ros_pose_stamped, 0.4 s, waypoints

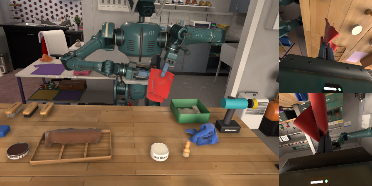R 462 39 289, 0 99 -11, -100 0 0, 2. L 462 99 294, -1 -24 -97, 100 -1 -1, 3. Base. Camera 1352 -60 604, -90 5 -43, 3 100 6
right_pose: {position: {x: 0.4623, y: 0.0395, z: 0.2894}, orientation: {x: -0.528, y: 0.527, z: 0.470, w: 0.472}}
right_gripper: {position: 0.0023}
left_pose: {position: {x: 0.4619, y: 0.0990, z: 0.2938}, orientation: {x: 0.703, y: 0.700, z: -0.090, w: 0.084}}
left_gripper: {position: 0.0034}
base: {forward: 0.0000, left: 0.0000, turn_left: 0.000}

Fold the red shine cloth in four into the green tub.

right_pose: {position: {x: 0.4625, y: 0.0381, z: 0.3025}, orientation: {x: -0.578, y: 0.578, z: 0.408, w: 0.407}}
right_gripper: {position: 0.0000}
left_pose: {position: {x: 0.4619, y: 0.0974, z: 0.2942}, orientation: {x: 0.685, y: 0.688, z: -0.172, w: 0.167}}
left_gripper: {position: 0.0051}
base: {forward: 0.0000, left: 0.0001, turn_left: 0.000}
